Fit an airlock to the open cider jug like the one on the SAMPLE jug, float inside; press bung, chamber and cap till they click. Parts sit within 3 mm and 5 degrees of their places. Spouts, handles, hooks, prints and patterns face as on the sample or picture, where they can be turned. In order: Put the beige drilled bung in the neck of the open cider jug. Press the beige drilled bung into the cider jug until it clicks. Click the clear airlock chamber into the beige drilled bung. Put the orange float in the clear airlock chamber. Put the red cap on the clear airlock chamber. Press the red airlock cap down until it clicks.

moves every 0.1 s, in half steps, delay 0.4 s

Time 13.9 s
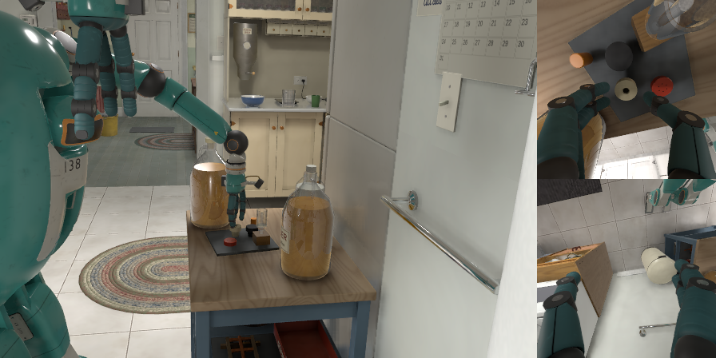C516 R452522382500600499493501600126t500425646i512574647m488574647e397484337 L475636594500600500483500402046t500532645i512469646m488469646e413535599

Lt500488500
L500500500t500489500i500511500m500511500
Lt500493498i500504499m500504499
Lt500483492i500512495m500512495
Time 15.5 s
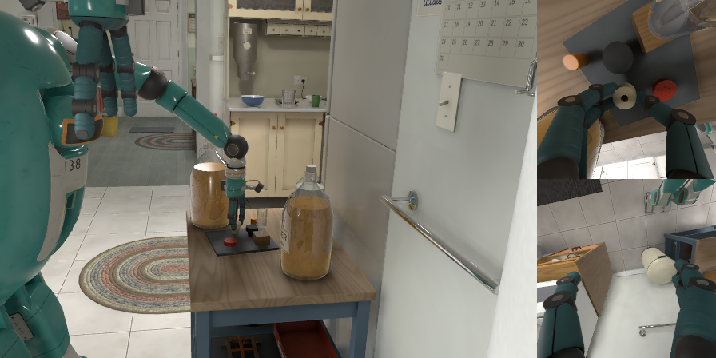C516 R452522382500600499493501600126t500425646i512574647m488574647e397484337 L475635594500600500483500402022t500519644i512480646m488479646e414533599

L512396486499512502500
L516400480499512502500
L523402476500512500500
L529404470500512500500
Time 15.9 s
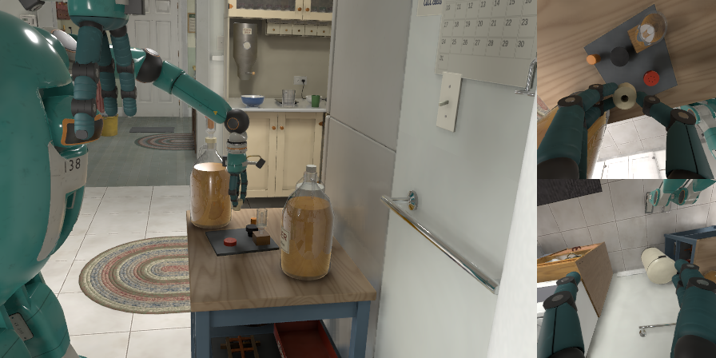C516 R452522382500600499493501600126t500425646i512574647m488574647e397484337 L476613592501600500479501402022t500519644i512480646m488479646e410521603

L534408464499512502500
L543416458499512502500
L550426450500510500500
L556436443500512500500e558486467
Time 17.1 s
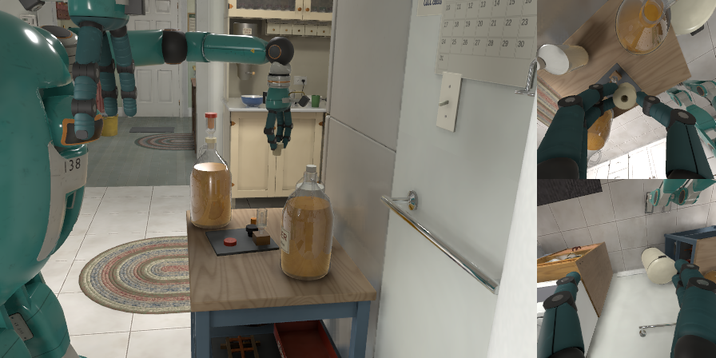C516 R452522382500600499493501600126t500425646i512574647m488574647e397484337 L508569561500600500453500412022t500519644i512480646m488479646e436510584

L520506482
L506502494
hold
hold
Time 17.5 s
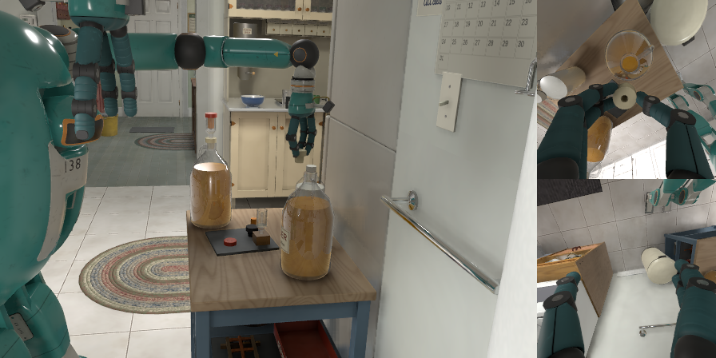C516 R452522382500600499493501600126t500425646i512574647m488574647e397484337 L519571549500600500450500413022t500519644i512480646m488479646e448512570

hold
hold
hold
L506500497
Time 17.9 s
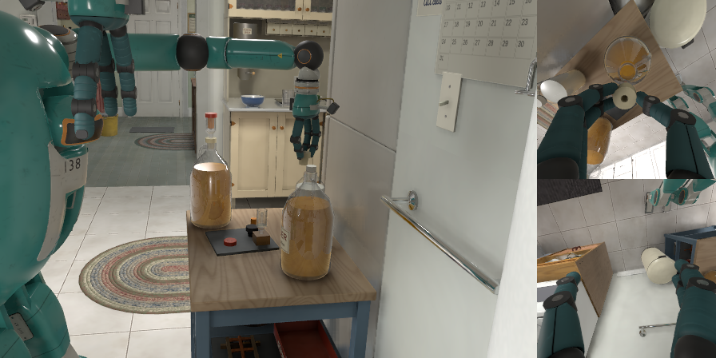C516 R452522382500600499493501600126t500425646i512574647m488574647e397484337 L520571548500600500450500413022t500519644i512480646m488479646e448512569

L512500491501500498500t500476490
L515502486504500498500
L517504487
L516508488503500499500
L511510493
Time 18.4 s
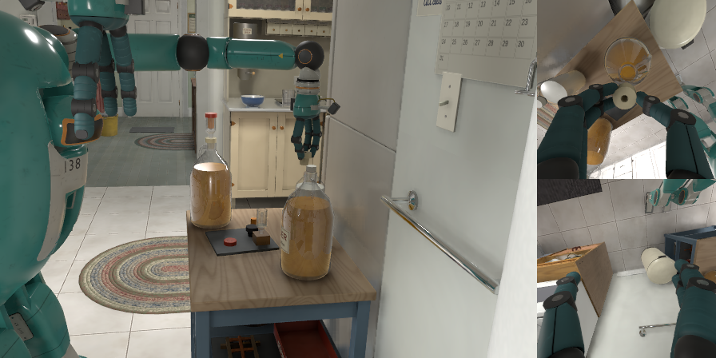C516 R452522382500600499493501600126t500425646i512574647m488574647e397484337 L522571547500600500450501413022t500519644i512480646m488479646e449513567

L507512495501500498500
L503514499
L500518500
L500518500
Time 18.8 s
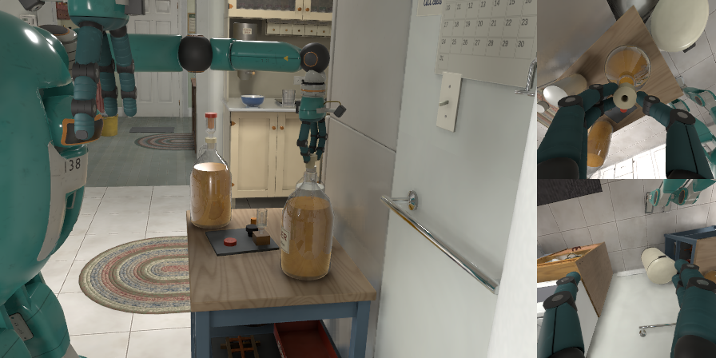C516 R452522382500600499493501600126t500425646i512574647m488574647e397484337 L525573545501600503450503413023t500520645i512481646m488480646e452513563

L500516500
L500514500
Lt500473488
L500502500
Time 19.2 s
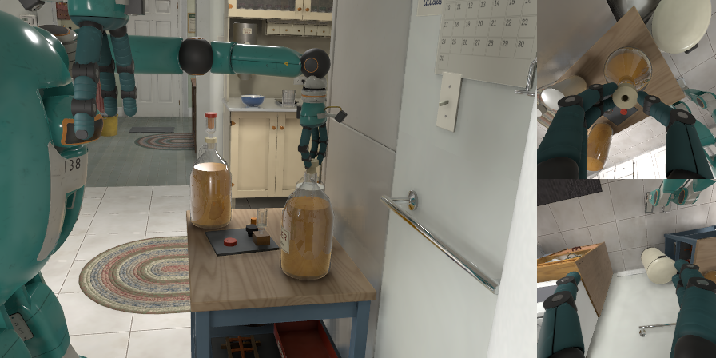C516 R452522382500600499493501600126t500425646i512574647m488574647e397484337 L525576545502600503450503413024t500521645i512480646m488479646e452515562

hold
hold
L500506500
L500512500
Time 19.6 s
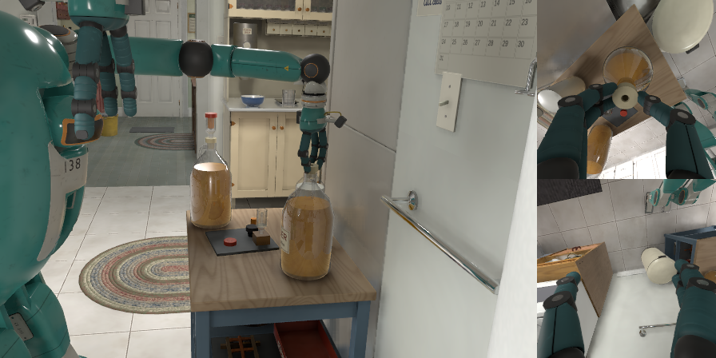C516 R452522382500600499493501600126t500425646i512574647m488574647e397484337 L525578545502600503450503413025t500521645i512480646m488479646e452516562

L500516500
L500514500
L500518500
L500524500
L500526500
L501528498t500472486m500521492
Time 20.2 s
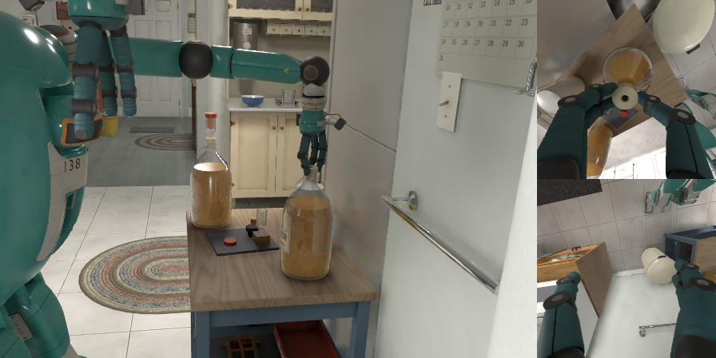C516 R452522382500600499493501600126t500425646i512574647m488574647e397484337 L525580545502600503450503413025t500521645i512480646m488479646e451517562

hold
hold
L502520501
hold
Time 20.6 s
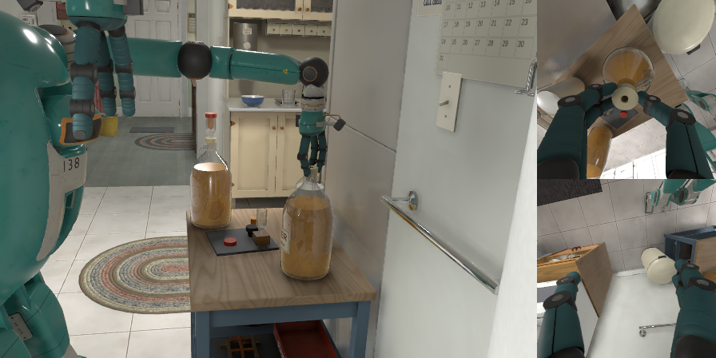C516 R451522382500600499493501600126t500425646i512574647m488574647e397484337 L525581545503600503450503413025t500521645i512480646m488479646e452518562

hold
L502524501
L502528501
L502532501
L501534503
hold
L501532503
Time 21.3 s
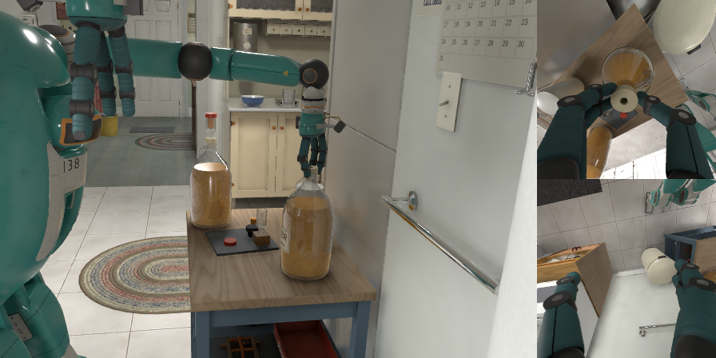C516 R451522382500600499493501600126t500425646i512574647m488574647e397484337 L525581544503600503450504413024t500520644i512480646m488478646e452518562

hold
Lt500475489
hold
L501528503
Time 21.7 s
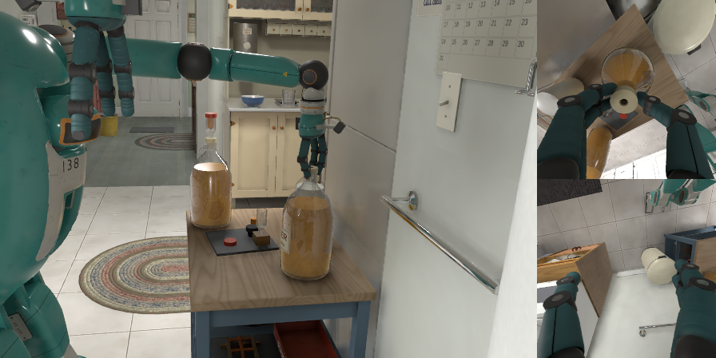C516 R451522382500600499493501600126t500425646i512574647m488574647e397484337 L525583544503600503450503413024t500520644i512480646m488478646e452519562

L501532503
L501534503
L501536503
hold
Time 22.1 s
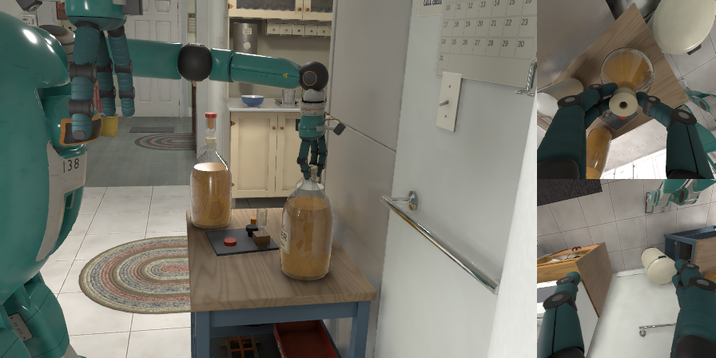C516 R451522382500600499493501600126t500425646i512574647m488574647e397484337 L525583544503600503450503413024t500520644i512480646m488477646e452519562

hold
hold
hold
L501522503t500481492i500514495m500518495
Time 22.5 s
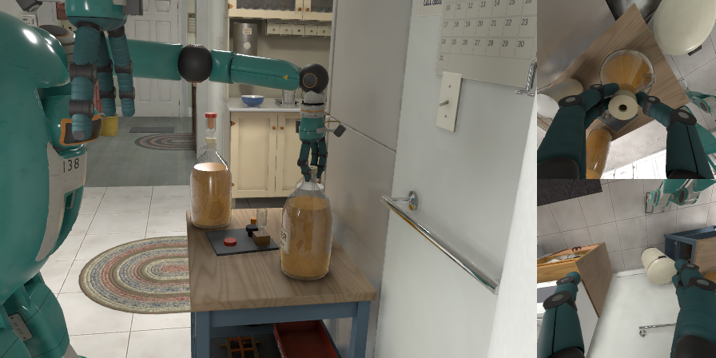C516 R452522382500600499493501600126t500425646i512574647m488574647e397484337 L525584544503600502450503413023t500519644i512482645m488477646e452519562

L501518503t500493498i500505499m500506499
L501514503t500501500i500499500m500499500
L502512501t500502500i500498500m500498500
L502508501t500503500i500497500m500497500
L502504501t500504500i500496500m500497500
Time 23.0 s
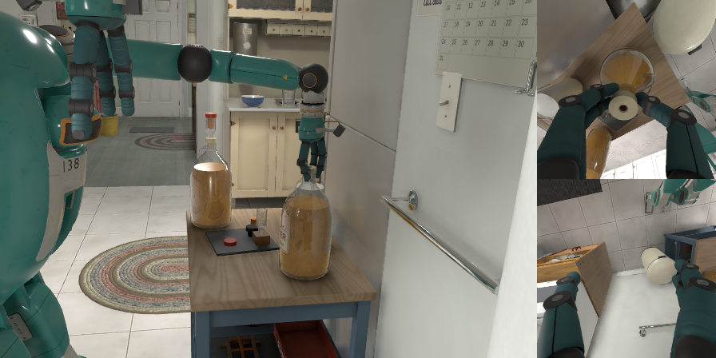C516 R451522382500600499493501600126t500425646i512574647m488574647e397484337 L525584544502600502450503413023t500520644i512482645m488477646e452519562

L502492501t500507501i500491501m500495500
L502480501t500509502m500497500
L500470500
L498468499t500498501i500504500m500504500
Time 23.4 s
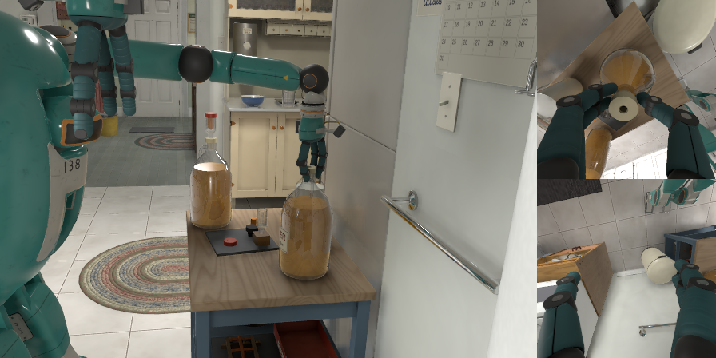C516 R452522382500600499493501600126t500425646i512574647m488574647e397485337 L525584544502600502450503413029t500523643i512479645m488474646e452519562

L497472501t500489500i500511500m500511500
L497478501t500488500m500511500
L497488501t500488500i500511500m500511500
L496498500t500489500i500510500m500511500
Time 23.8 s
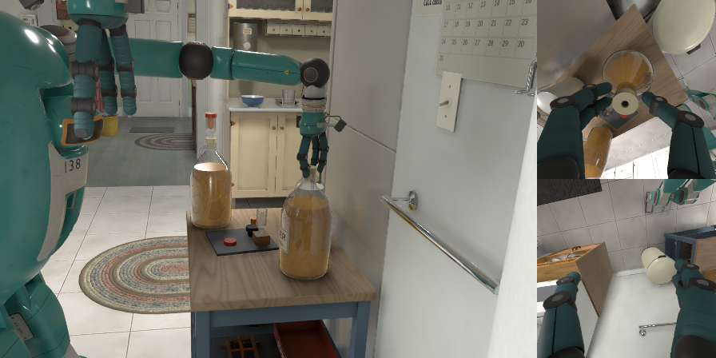C516 R452522382500600499493501600126t500425646i512574647m488574647e397485337 L525579545502600503450503413043t500531645i512472646m488470646e452516563

L498504499t500494498i500504499m500504499
L500506500t500498500i500502500m500502500
Lt500497499i500502499m500502499
Lt500487495i500510497m500510497
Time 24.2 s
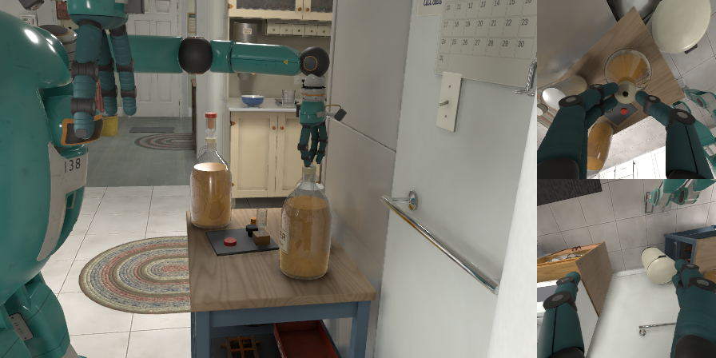C516 R452522382500600499493501600126t500425646i512574647m488574647e397484337 L525574545502600503450503413017t500518645i512484646m488482646e451514564

L500504500t500499500i500500501m500501500
L500506500t500492497i500506498m500507498
Lt500505503i500497502m500498502
Lt500498500i500502499m500502500
